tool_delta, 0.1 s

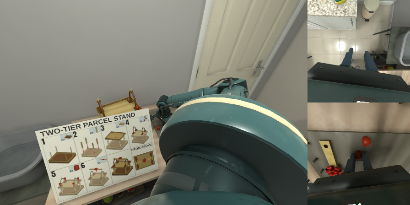R 74 565 504, 11 99 7, -57 1 82, 21. L -608 248 -231, -27 96 -4, -12 1 99, 34. Base. Head -56 36. Camera 1413, 0 59 81, 100 0 0

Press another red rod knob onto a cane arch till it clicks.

R500502500499500500479 L500500500500500500500 B500500500 E501500
